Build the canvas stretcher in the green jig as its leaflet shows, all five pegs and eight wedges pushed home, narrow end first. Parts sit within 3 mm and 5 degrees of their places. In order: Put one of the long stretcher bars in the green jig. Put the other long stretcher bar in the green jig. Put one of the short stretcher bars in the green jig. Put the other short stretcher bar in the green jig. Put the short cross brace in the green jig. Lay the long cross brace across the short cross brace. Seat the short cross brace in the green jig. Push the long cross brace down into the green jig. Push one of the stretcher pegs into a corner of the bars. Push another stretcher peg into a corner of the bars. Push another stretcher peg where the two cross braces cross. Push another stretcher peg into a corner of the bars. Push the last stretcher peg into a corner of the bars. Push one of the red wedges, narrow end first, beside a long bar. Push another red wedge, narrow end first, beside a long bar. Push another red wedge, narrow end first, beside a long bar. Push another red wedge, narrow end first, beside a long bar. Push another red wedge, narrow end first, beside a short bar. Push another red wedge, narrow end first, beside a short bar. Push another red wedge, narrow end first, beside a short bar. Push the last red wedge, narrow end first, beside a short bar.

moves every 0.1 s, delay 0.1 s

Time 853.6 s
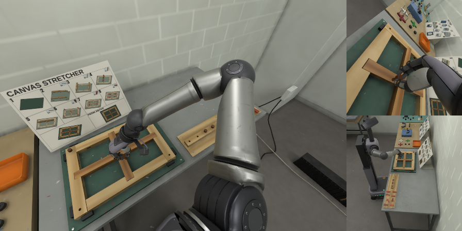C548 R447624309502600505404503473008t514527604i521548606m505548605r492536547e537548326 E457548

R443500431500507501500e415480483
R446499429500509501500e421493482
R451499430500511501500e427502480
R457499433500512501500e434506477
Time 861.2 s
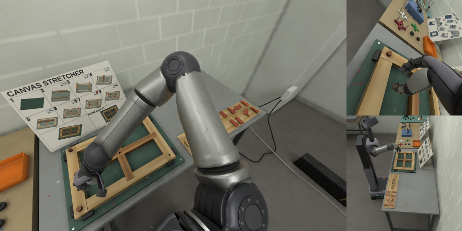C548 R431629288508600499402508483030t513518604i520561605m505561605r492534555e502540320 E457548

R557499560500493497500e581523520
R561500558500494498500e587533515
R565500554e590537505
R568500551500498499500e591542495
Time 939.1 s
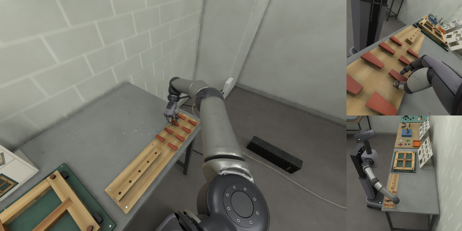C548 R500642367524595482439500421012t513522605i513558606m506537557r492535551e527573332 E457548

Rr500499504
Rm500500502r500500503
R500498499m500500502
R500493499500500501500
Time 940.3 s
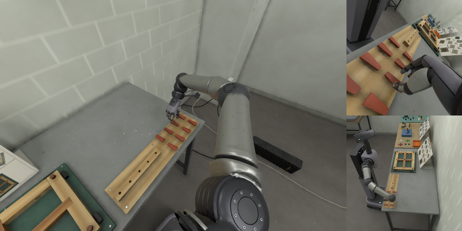C548 R500634367503600498438500421015t513520605i513559606m505536562r492534555e546566328 E457548

Re510499496
hold
hold
hold
Rt499500500
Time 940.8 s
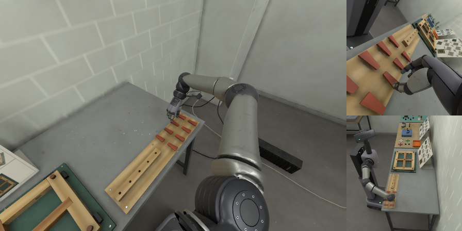C548 R500634366500600500438500421015t513520605i513559606m505536562r492534555e548566327 E457548

Rt499497500i500504500m500500503
Rt499488501i502514501m499502516
Rt500477500i504522500m499520535
Rt500474499i506524498m499546538
Rt501480498m501546526
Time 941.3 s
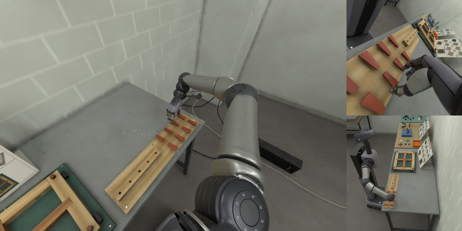C548 R500634366500600500438500421043t512505606i515577607m504544589r492534555e548566327 E457548

Ri504509498m501535508
Rt500496499m501516500
hold
hold
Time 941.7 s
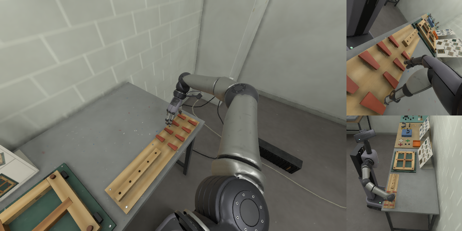C548 R500634366500600500438500421080t513490603i520590604m505588605r492534555e548566327 E457548

R501499499500504500500t500504501i500496501m500496500
R502499499500510500500t500512501i500488501m500488500
R506499499500522500500i500487501m500488500
R510499498501533500500t500513500i500488500m500488500
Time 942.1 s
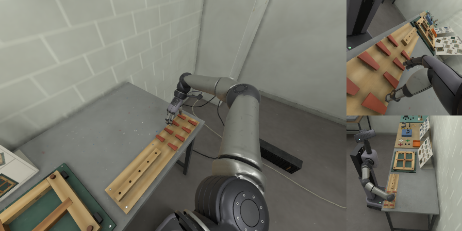C548 R501633367500600500431500427067t513499605i520579606m505579605r492534555e551566326 E457548

R513500498500543500500t500511500i500489500m500488500
R515500497500550501500t500513500i500489500m500488500
R514500497500553501500t500512500i500489500m500488500
R514499497500555501500t500511499i499496500m500496499
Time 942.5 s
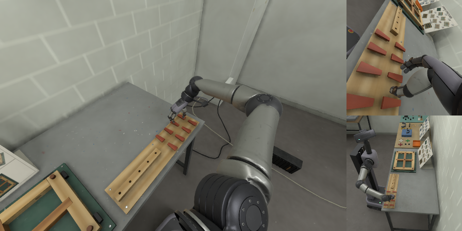C548 R506634366501600501407501463043t513511605i520567606m505567605r492534555e563570320 E457548

R513499498500556501500t500501500i500497500m500497500e540547455
R514499499500556501500t500503499i500496499m500497499e532539457
R515498500500557501500t501516496i499488498m500489498r500500498e526526461
R516498500501557501500t500505499i500497499m500498499r500500501e521519465
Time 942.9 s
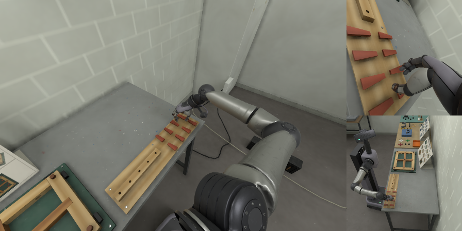C548 R511634366501600500405501530026t513520603i520559605m505559604r492534555e579586303 E457548

R517498499501557501500t501515497i499493499m500494499r500500498e516514470
R516498499501556501500t499491502i501505501m500505501r500500501e512510476
R516498499501556501500e507509483
R515499500501556501500
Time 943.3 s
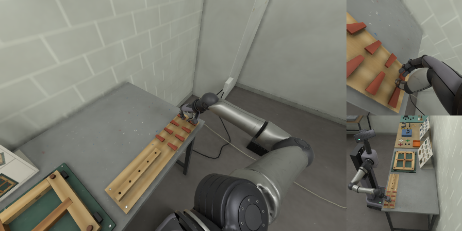C548 R515634366501600500433500575019t513525603i520557605m505558604r492534554e583590296 E457548

R515499500501557501500t500495501m500502501
R515499500501557501500i500501500
R516499500501557500500
R516499500501556500500
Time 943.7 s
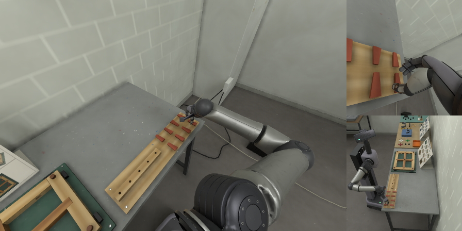C548 R521634365500600499496501600031t512517605i520561605m505561605r492534555e583591296 E457548

R515498500501553500500
R513498500501549500500
R510499499501538499500
R507499499501527499500
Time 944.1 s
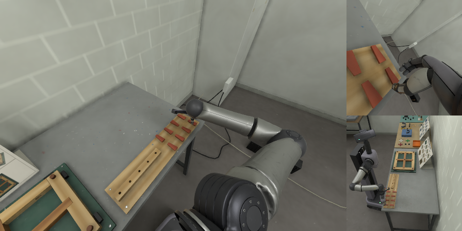C548 R526634365499600500548500588031t512517605i520561605m505561605r492534555e579586303 E457548

R504499499500516499500
R502499499500508500500
hold
hold
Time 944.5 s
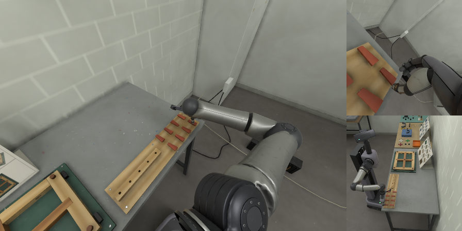C548 R527634365500600500560500580031t512517605i520561605m505561605r492534555e578584306 E457548

hold
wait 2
R499508500
R499517500
R499523500
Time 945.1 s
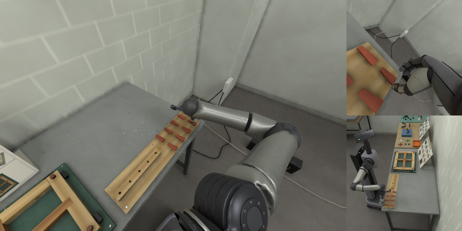C548 R527635365500600500560500580031t512517605i520561605m505561605r492534555e577584306 E457548

R499522500
R499516500
R499508500500499500500
hold
